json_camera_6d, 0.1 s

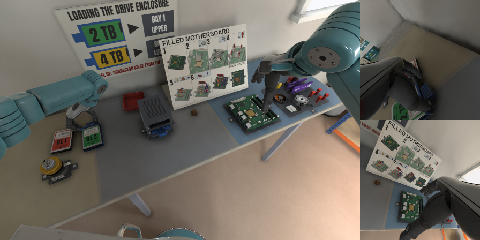R 222 -76 451, 0 62 78, 10 -78 62, 96, tips 15 -12 123, 21 106 124, 4 106 125. L -394 17 694, 0 62 78, 92 -31 25, 55, tips 15 -12 124, 21 -82 125, 4 -82 125. Base. Head 6 52. Camera 577, 0 -62 -78
{"right": {"position": [0.222, -0.076, 0.451], "rotation": [-0.995, -0.077, 0.060, 0.098, -0.780, 0.618], "gripper": 0.096, "thumb": [0.015, -0.012, 0.123], "index": [0.021, 0.106, 0.124], "middle": [0.004, 0.106, 0.125]}, "left": {"position": [-0.394, 0.017, 0.694], "rotation": [-0.395, -0.719, 0.572, 0.918, -0.310, 0.245], "gripper": 0.055, "thumb": [0.015, -0.012, 0.124], "index": [0.021, -0.082, 0.125], "middle": [0.004, -0.082, 0.125]}, "base": [0.000, 0.000, 0.000], "head": [0.098, 0.900]}

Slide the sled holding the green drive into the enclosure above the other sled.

{"right": {"position": [0.222, -0.076, 0.451], "rotation": [-0.995, -0.077, 0.060, 0.098, -0.780, 0.618], "gripper": 0.096, "thumb": [0.015, -0.012, 0.123], "index": [0.021, 0.106, 0.124], "middle": [0.004, 0.106, 0.125]}, "left": {"position": [-0.394, 0.021, 0.698], "rotation": [-0.395, -0.720, 0.571, 0.919, -0.310, 0.244], "gripper": 0.046, "thumb": [0.015, -0.017, 0.124], "index": [0.021, -0.077, 0.125], "middle": [0.004, -0.077, 0.125]}, "base": [0.000, 0.000, 0.000], "head": [0.098, 0.901]}
